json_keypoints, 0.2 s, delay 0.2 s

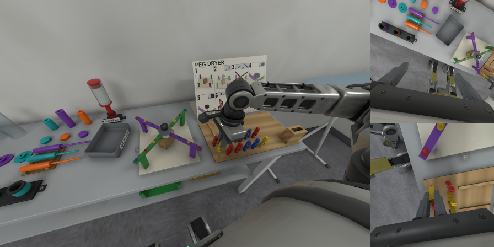R 310 -271 95, 0 0 -100, 99 -14 0, 11. L 437 230 425, 0 0 -100, 0 -100 0, 110. Base. Head -24 45. Camera 114 -33 475, 65 -29 -71, -41 -91 0
{"right": {"points": [310.0, -270.8, 215.2, 294.6, -268.4, 95.2, 325.6, -272.8, 95.2]}, "left": {"points": [436.8, 229.6, 544.8, 436.8, 164.6, 424.8, 436.8, 294.6, 424.8]}, "base": [0.0, 0.0, 0.000], "head": [-0.419, 0.784]}

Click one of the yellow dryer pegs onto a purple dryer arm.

{"right": {"points": [355.6, -226.1, 263.6, 346.1, -228.8, 143.6, 365.2, -222.9, 143.6]}, "left": {"points": [437.2, 229.6, 544.6, 437.2, 164.6, 424.6, 437.2, 294.6, 424.6]}, "base": [0.1, 0.0, 0.000]}
